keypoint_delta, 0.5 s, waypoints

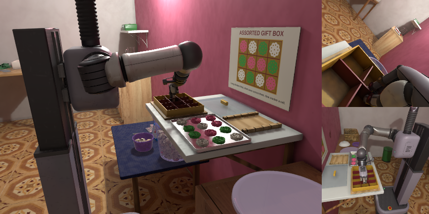R 47 351 1145, -3 100 6, -26 -7 96, 0, tips 12 32 105, 21 44 106, 6 45 106, -8 35 50. Base. Camera 382, -1 32 95, 100 4 0

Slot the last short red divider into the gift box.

R500500500503502485495500515t500494499i500509499m500508500r500499504 B500500500
